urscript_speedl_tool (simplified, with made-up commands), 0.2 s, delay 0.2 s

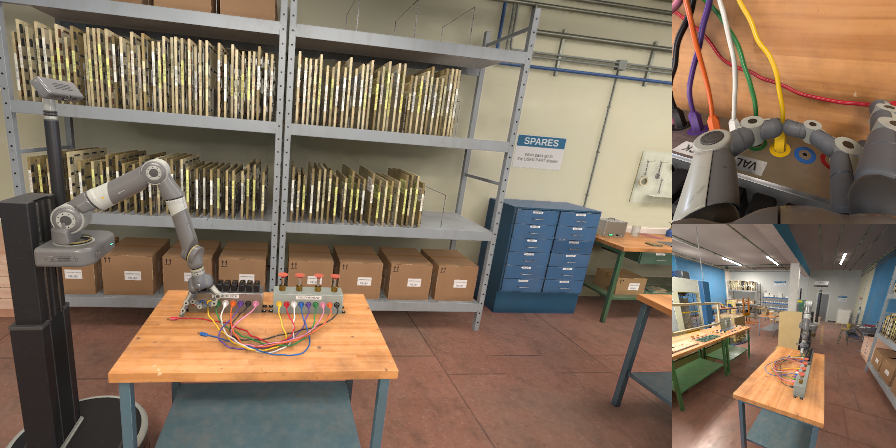R -548 870 1634, 24 97 1, -96 24 -14, 0, tips 0 -14 159, 30 114 166, 0 8 161, -30 117 164. Base. Camera 925, 2 24 97, 100 -8 0

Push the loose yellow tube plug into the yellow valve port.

speedl(in_tool([0.012, -0.002, -0.003, 0.00, 0.00, 0.00]), a=5)
rq_move(255)
set_thumb([0.000, 0.005, 0.000])
set_index([0.000, -0.009, 0.004])
set_middle([0.000, -0.008, -0.003])
set_ring([0.000, -0.008, 0.006])
set_base([0.000, 0.000, 0.00])
